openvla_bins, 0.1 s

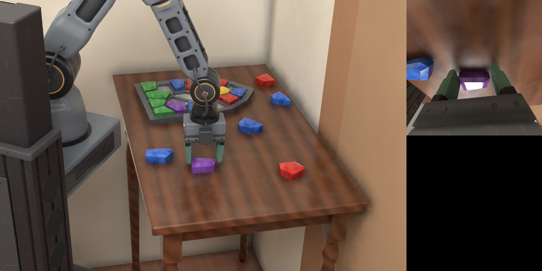R 1 48 1652, -2 86 50, 99 -4 10, 64. Base. Camera 1680, 3 -86 -50

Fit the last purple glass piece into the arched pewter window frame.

128 128 128 128 128 128 144 128 128 128
